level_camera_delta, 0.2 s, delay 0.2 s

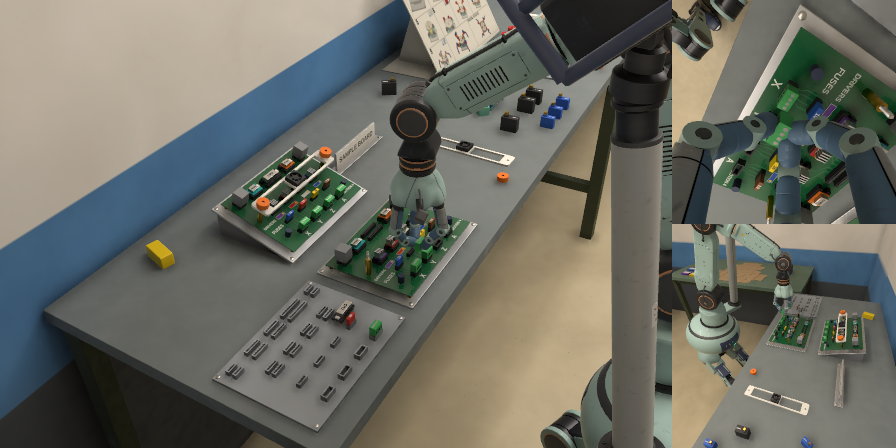R 102 740 964, 2 100 1, -85 1 53, 5, tips 0 -14 146, 5 8 143, -5 8 142. Base. Camera 820, -3 59 81, 100 6 0

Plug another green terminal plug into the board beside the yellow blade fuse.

R538523564502500498532t500535474i468477465m530478467 B500500500
